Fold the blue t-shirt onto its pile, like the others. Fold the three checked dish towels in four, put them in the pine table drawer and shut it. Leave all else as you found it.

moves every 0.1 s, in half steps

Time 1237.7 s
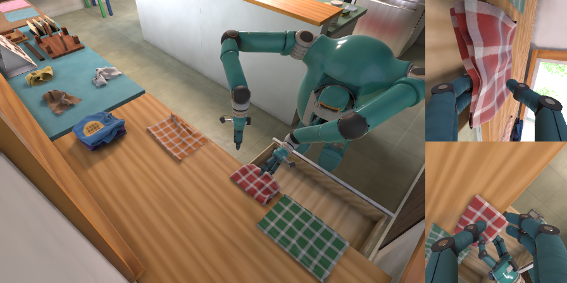C547 R524712441500598480511520597030t500476646i512523647m488523647e519636524 L556742419433546442465411471033t500526646i512475647m488475646e620659412

hold
Lt500499500
L500502500t500494498i500504499m500504499
L500502500500500503500t500496500i500503500m500503500
L501502502t500495498i500504499m500504499
L500502500t500487495i500511497m500510497
L500504500t500497501i500504501m500503501
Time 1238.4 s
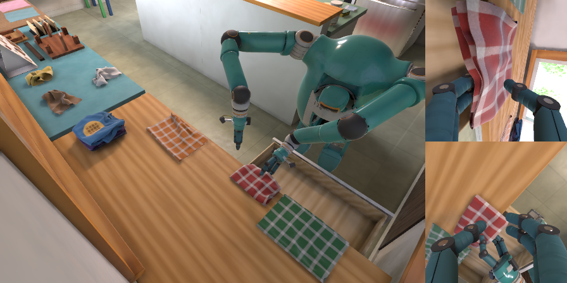C547 R524712441500598480511520597030t500476646i512523647m488523647e519636524 L556743419432545442466411471020t500518643i512481645m488480645e621659412

Lt500500502i500502501m500502501
L503504500t500501503i500501502m500501502
L503504500t500497501i500504501m500504501
L501504502t500496500i500505500m500504500
L500504500t500496500i500506500m500505500e496498505
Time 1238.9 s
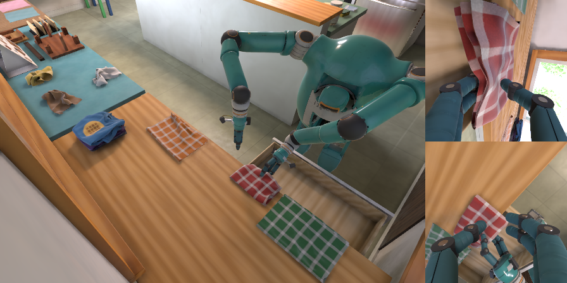C547 R524712441500598480511520597030t500476646i512523647m488523647e519636524 L556744419432545442466411471012t500515645i512486647m488485647e621660412

L501504502t500495498i500505498m500504498
L501502502t500487494i500511496m500511496
Lt500499499i500502499m500502499
Lt500494498i500505498m500505499
Lt500485493i500513495m500511496
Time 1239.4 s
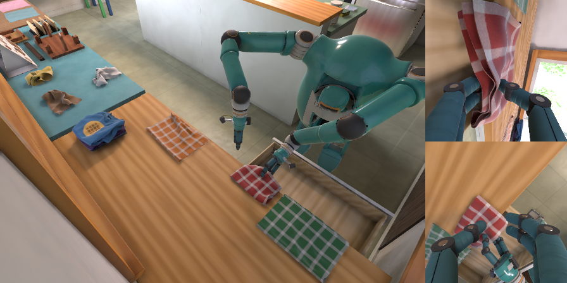C547 R524711441500598480511520597030t500476646i512523647m488523647e519636524 L556744419432545442466411471001t500509643i512491645m488491645e620660413

L500502500t500476486i500520490m500519491
Lt500476486i500520490m500519491
Li500520490m500518491
hold
hold
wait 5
